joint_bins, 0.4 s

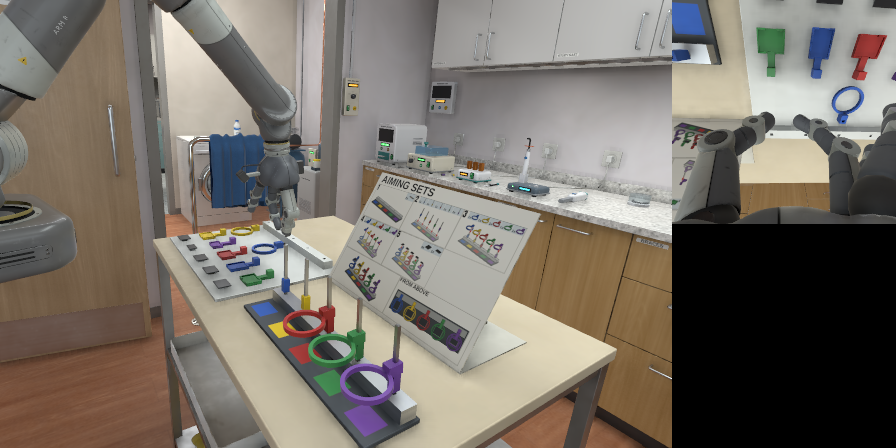R joints 26 28 17 107 -22 47 -91, 596 -106 134, 10 1 -100, 27 96 3, 24, tips 0 -25 175, 30 124 157, 0 23 178, -30 125 157. Torso joints 785. Base. Camera -36 -833 431, 72 63 -29, 67 -74 5

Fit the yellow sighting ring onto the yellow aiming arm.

88 146 124 108 116 130 169 40 128 128 128 128 128 128 128 128 128 128 128 128 128 128 128 128
